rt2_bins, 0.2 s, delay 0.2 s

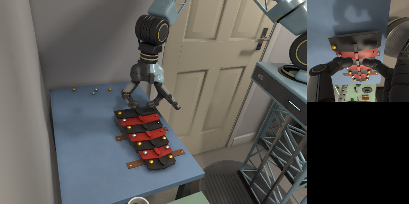R 642 -3 99, 2 8 -100, -99 -13 -3, 24, tips 0 -25 158, 30 120 161, 0 22 160, -30 125 157. Camera 743 665 555, -17 -83 -54, -99 13 11

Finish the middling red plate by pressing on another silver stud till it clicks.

0 154 92 128 121 129 107 214 128 128 128 128 127 129 128 128 128 128 128 128
